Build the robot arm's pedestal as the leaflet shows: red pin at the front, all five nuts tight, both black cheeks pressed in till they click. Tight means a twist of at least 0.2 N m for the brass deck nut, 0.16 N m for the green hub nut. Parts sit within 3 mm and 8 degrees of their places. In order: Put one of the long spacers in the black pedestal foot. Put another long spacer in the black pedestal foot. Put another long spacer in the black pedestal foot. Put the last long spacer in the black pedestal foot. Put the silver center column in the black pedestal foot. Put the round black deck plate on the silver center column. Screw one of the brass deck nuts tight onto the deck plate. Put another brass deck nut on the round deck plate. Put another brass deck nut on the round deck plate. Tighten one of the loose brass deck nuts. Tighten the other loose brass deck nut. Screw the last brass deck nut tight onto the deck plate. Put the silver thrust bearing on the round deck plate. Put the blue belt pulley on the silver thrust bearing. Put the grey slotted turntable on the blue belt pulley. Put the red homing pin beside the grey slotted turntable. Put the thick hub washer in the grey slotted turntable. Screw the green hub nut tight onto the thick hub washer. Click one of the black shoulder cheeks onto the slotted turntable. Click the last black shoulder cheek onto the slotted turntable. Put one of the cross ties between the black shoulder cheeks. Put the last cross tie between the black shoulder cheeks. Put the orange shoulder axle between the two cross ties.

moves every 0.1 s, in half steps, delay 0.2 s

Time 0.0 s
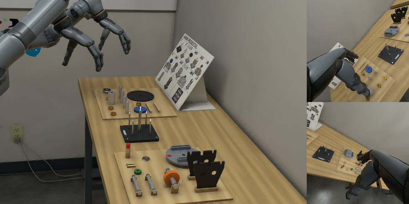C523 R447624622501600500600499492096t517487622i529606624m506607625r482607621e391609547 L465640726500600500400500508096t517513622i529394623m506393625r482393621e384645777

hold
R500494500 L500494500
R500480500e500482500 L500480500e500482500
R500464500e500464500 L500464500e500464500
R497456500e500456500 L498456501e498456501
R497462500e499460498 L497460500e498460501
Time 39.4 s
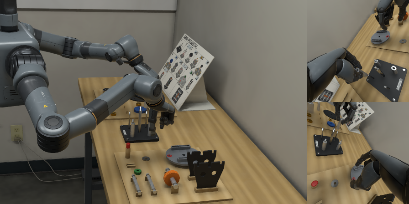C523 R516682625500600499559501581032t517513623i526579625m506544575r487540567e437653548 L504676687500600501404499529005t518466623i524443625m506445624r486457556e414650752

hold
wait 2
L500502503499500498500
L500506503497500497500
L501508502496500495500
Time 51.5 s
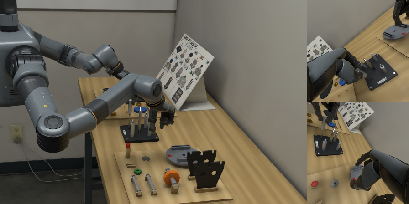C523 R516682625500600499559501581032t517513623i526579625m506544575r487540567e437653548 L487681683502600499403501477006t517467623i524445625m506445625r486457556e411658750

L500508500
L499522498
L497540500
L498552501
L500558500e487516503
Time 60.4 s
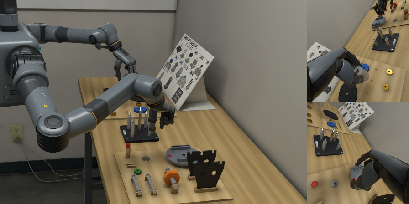C523 R516682625500600499559501581032t517513623i526579625m506544575r487540567e437653548 L480674729499600500405499531026t516477624i525435626m506434624r487458557e381644777

L538470394499468498500e597500455
L536472396500468500500
L536472396500468500500
L535472397500470500500
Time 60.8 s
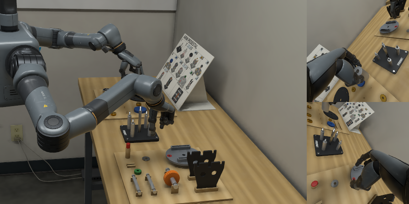C523 R516682625500600498559501581032t517513623i526579625m506544575r487540567e437653548 L487669709500600500401499511026t516477624i525435626m506434624r487458557e396645770

L534474405500472500500
L528480418502474499500
L521490437500480497500t503480495r500499499
L515504455499486498500
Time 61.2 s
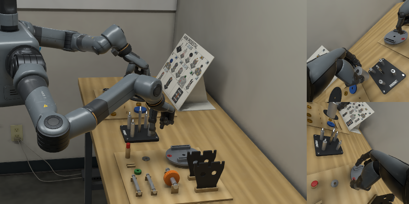C523 R516682625499600499559501581032t517513623i526579625m506544575r487540567e437653548 L494664688499600501401499488026t516477624i525435626m506434624r487458557e416642754

L508516475
L502522490500498500500e503500495
L500516497
hold
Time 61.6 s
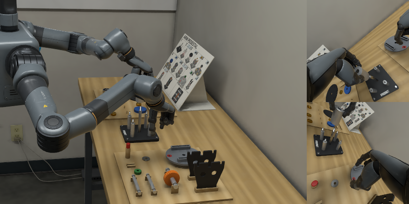C523 R516682624500600499559501581032t517513623i526579625m506544575r487540567e437653548 L498665677500600501403500477026t517477624i525435626m506434624r486457556e423641744

hold
hold
hold
L501500502499500498500
L501502502496500498500
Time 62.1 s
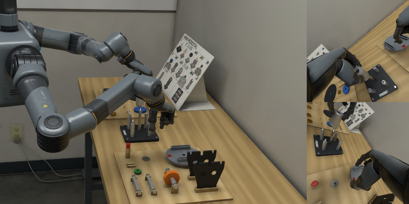C523 R516682625499600499559501581032t517513623i526579625m506544575r487540567e437653548 L498666677500600501403500476026t517477624i525435626m506434624r486457556e423641744

L500502500495500497500
L500502500495498497500
L500502500495500497500
L500502500495500497500
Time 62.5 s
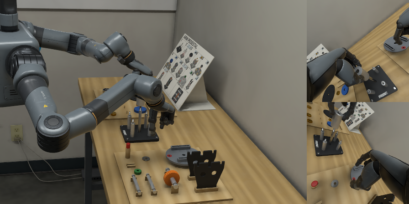C523 R516682625499600499559501581032t517513623i526579625m506544575r487540567e437653548 L498667677502600497403501476026t517477624i525435626m506434624r486457556e422643745

L500504500
L500508500
L500514500
L498520501
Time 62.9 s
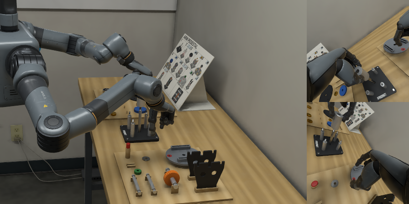C523 R516682625499600499559501581032t517513623i526579625m506544575r487540567e437653548 L498668676503600495403502476026t517477624i525435626m506434624r486457556e421644745

L498522501
L500522500
L500516500
L499510498
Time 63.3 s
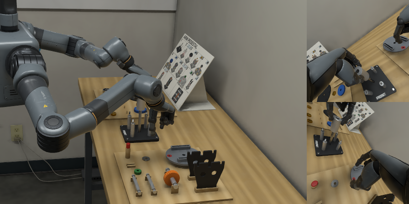C523 R516682625499600499559501581032t517513623i526579625m506544575r487540567e437653548 L498673676503600495403502476026t517477624i525435626m506434624r486457556e420646746

hold
hold
L498500501
hold
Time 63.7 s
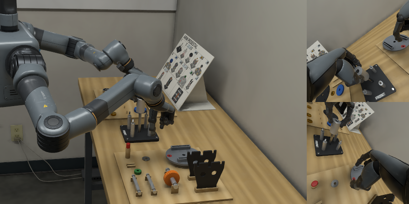C523 R516682625499600499559501581032t517513623i526579625m506544575r487540567e437653548 L498674676503600495403502476026t517477624i525435626m506434624r486457556e420647746

hold
L500498500
L500506500
L500518500
L500538500
L500558500
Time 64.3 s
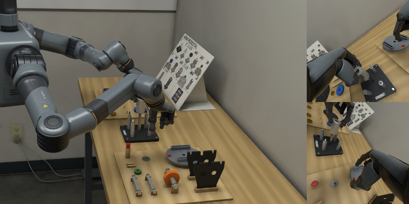C523 R516682625500600499559501581032t517513623i526579625m506544575r487540567e437653548 L498676676503600495403502476026t517477624i525435626m506434624r486457556e420648746

L500572500498502501500
L499574498e487526500
L499564498t504480495i499512496e492518499
L500548500
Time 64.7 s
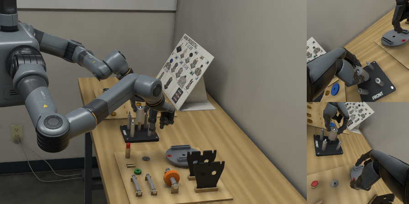C523 R516682625500600499559501581032t517513623i526579625m506544575r487540567e437653548 L499689677502600495403501477026t517477624i525436626m506434624r486457556e417654745

L499528498
hold
hold
hold
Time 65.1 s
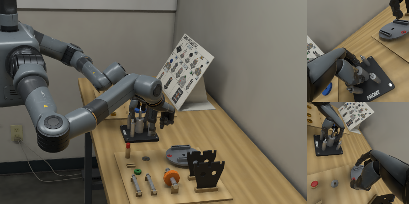C523 R516682625499600499559501581032t517513623i526579625m506544575r487540567e437653548 L499698677502600495403501477026t518477624i525436625m506435624r486457556e416656745

Lt497510500i500496500m500496500
Lt497512500m500493502
Lt497513499m500492502
L500500500t498508499i500496500m500492502
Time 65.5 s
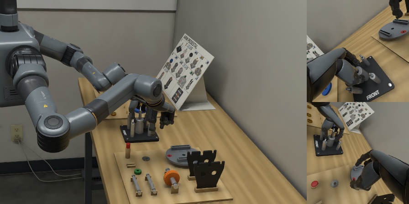C523 R516682625499600499559501581032t517513623i526579625m506544575r487540567e437653548 L499698676502600494403501477029t517479624i525435625m506433624r486457556e416656745

Lt500498500i500496500m500492502
Lt501494500m500492501
Lt501493500i500497499m500492501
Lt501495500m500492501
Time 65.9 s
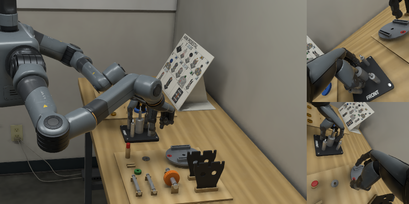C523 R516682625500600499559501581032t517513623i526579625m506544575r487540567e437653548 L499698676502600494403501477045t515488623i526430625m506423627r486457556e416656745

L498500501m500492501
Li500499500m500492500
Lm500491500
Lm500491500
